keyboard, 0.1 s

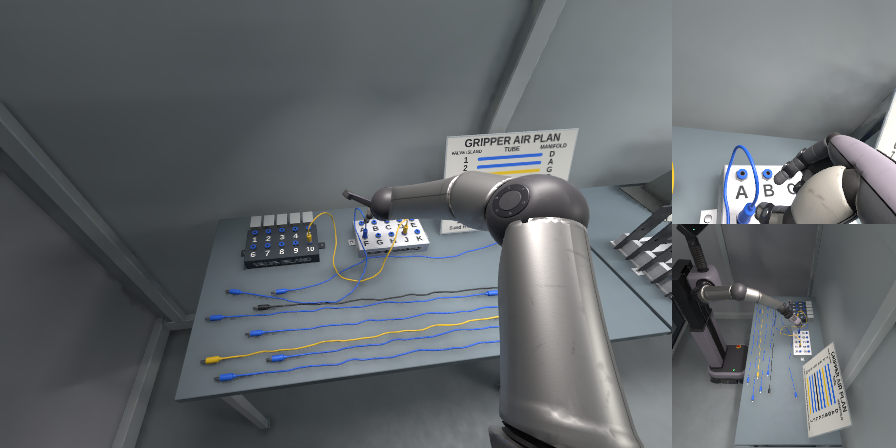R 93 538 550, -32 93 19, 53 0 85, 11, tips 12 22 104, 13 56 105, 5 36 61, -8 34 56. Base. Camera 678, 0 72 70, 100 0 0

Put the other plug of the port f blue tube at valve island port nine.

> a18 r2 s12 q1 j1 x1
